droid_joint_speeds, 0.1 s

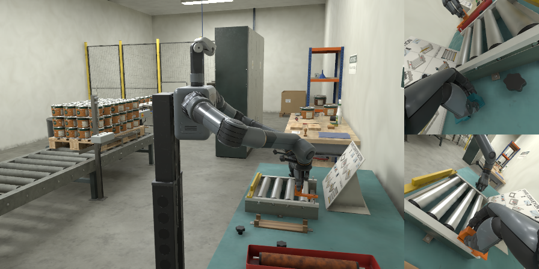R joints 48 63 -63 103 99 -50 -45, 536 -146 147, -1 0 -100, 14 99 0, 13, tips 18 32 123, 25 61 124, 6 60 125, -14 42 57. L joints 28 56 -45 84 91 -46 -61, 569 281 41, 10 5 -99, -35 93 1, 14, tips 17 -31 124, 25 -61 125, 6 -62 124, -13 -40 67. Torso joints 810. Base. Camera 354 -1618 666, -17 97 -19, 99 17 -1

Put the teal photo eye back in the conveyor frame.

[0.00, 0.01, 0.00, 0.01, 0.00, 0.00, 0.00, 1.00, 0.000, 0.000, 0.000, 0.005, 0.010, 0.002, 0.000, 0.000, 0.000, 0.000, 0.000, 0.000, 0.05, 0.10, 0.04, 0.15, 0.04, -0.16, 0.08, 1.00, 0.006, -0.035, -0.018, 0.000, 0.021, -0.009, 0.000, 0.018, -0.009, 0.000, 0.000, 0.000, 0.000, 0.000, 0.000, 0.00]
